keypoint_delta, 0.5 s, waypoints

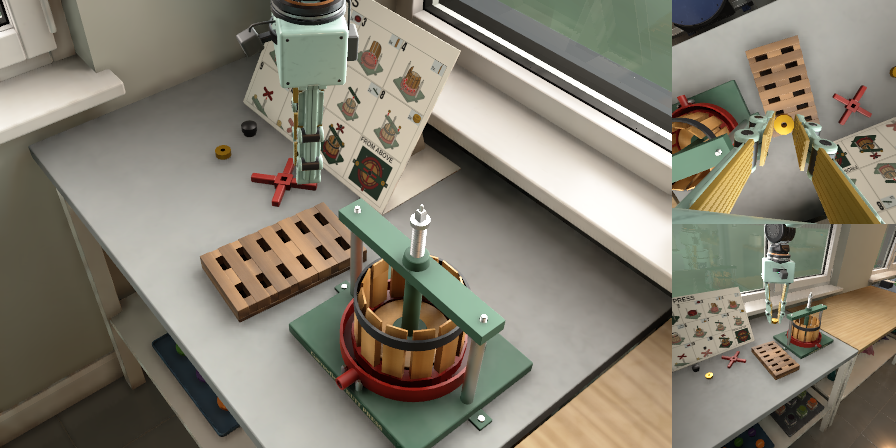R -47 693 824, -4 100 1, -14 -1 99, 29. Base. Camera 906, -1 71 71, 100 1 0

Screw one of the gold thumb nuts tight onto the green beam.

R549477414510500506483501473 B500500500
